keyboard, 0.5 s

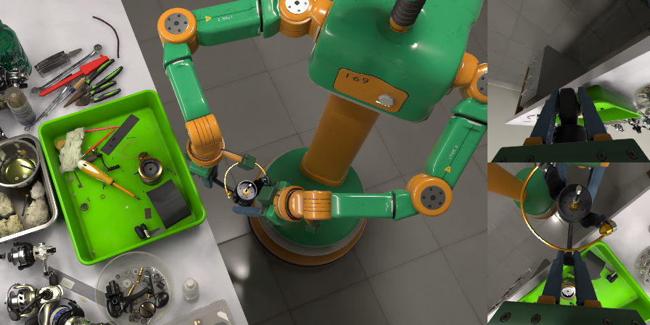R 5 1142 457, 7 100 2, -40 5 -91, 15. L 75 1199 428, -57 77 29, -40 5 -92, 32. Camera 1261, 6 92 40, 100 -6 0

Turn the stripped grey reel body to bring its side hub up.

R> d4 r9 s3 x15 L> x10
